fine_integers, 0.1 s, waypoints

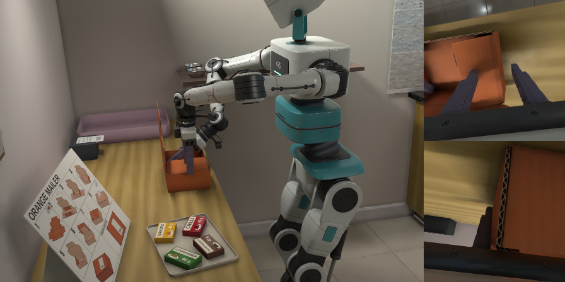R 555 -164 826, 82 -1 -58, 1 100 -1, 9. L 499 63 895, 0 -14 -99, 1 99 -14, 66. Base. Camera 657 1623 1554, -15 -93 -34, -98 17 -5
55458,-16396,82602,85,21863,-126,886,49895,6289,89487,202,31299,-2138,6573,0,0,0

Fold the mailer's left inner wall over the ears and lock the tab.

55307,-16382,82069,141,21789,-166,629,50350,5845,88010,186,30690,-483,6588,-1,1,6
